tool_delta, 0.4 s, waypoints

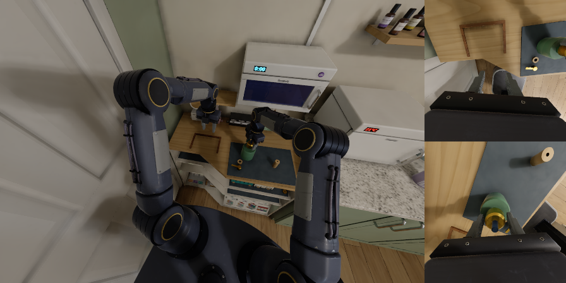R 223 656 493, 0 100 0, 36 0 -93, 51. L -18 554 521, 0 100 0, 93 0 -37, 46. Base. Camera 787, 0 79 62, 100 0 0

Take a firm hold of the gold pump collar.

R500500501500500404500 L501500500500500500500 B500500500
